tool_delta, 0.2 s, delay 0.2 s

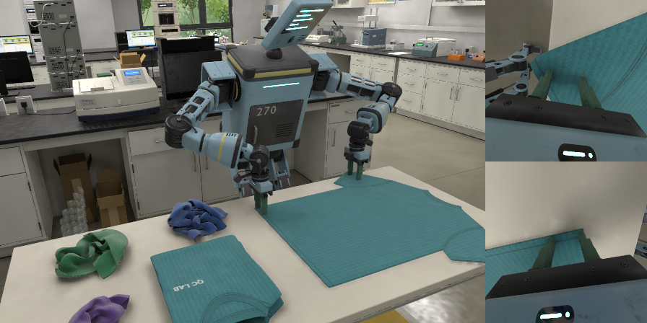R 49 702 1270, 1 100 0, -38 1 93, 46. L 475 702 1553, 0 100 0, 37 0 -93, 50. Base. Camera 1516, -1 37 93, 100 3 0

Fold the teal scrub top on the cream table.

R500500505500500500500 L500500511501500500501 B500500500
